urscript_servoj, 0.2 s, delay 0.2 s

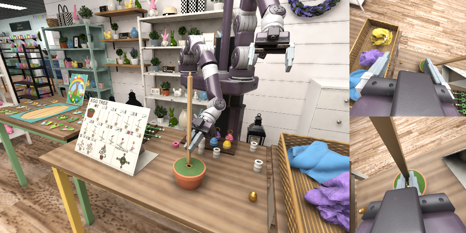R joints -58 65 29 51 82 -42 -42, 503 233 914, 83 6 -56, 7 -100 -1, 11. L joints 49 -16 17 134 90 18 -107, 351 415 1219, 68 30 -67, 41 -91 1, 94. Torso joints 802. Base. Camera 934 618 1269, -63 -68 -36, -73 68 -1
servoj([-1.0049, 1.1372, 0.5141, 0.8928, 1.4272, -0.7336, -0.7279]) # right
rq_move(225) # right
servoj([0.8467, -0.2785, 0.2943, 2.3382, 1.5733, 0.3144, -1.8636]) # left
rq_move(0) # left
set_torso([0.802])
set_base([0.000, 0.000, 0.0000])

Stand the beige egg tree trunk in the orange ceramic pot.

servoj([-1.0027, 1.2321, 0.4664, 0.8232, 1.4402, -0.7263, -0.7541]) # right
rq_move(255) # right
set_base([0.000, 0.000, -0.0003])
